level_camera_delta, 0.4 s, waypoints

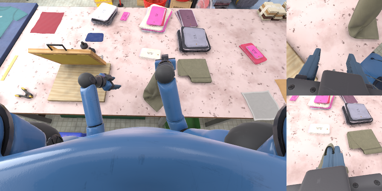R 123 515 445, 17 56 81, 98 -21 -6, 3. L -179 662 383, 39 82 42, 60 12 -79, 60. Base. Head 0 66. Camera 983, 0 91 40, 100 0 0

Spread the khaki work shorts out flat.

R500499498500500500498 L500499498500500500500 B499500500
